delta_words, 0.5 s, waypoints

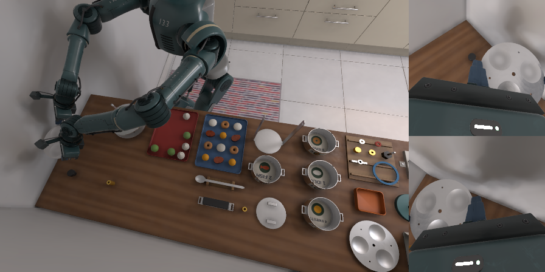R -679 689 362, -65 70 -28, -40 -1 92, 0. L -602 688 199, -63 71 -31, -43 1 90, 0. Base. Camera 833, -5 93 37, 100 6 0

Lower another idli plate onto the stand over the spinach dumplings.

R right 5 up 6 near 6 tipnear 1 ccw 1 open 1 L left 4 up 6 away 7 tipaway 1 cw 1 tipleft 1 B500500500
